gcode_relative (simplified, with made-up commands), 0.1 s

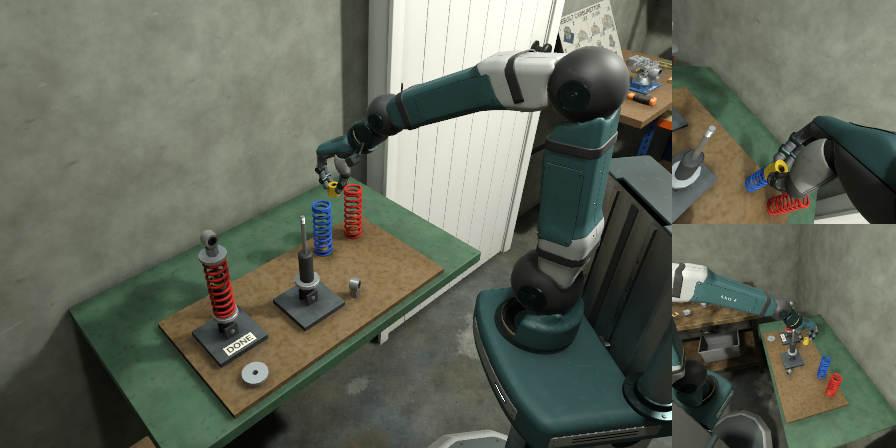R 382 -348 291, 5 -6 -100, 66 -75 7, 15, tips 16 32 124, 21 61 126, 4 63 125. Base. Camera 477 624 928, -8 -79 -60, -99 12 -2

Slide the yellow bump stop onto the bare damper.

G91 G1 X16.2 Y17.0 Z10.1 A0.1 B0.1 C2.8 S0.3
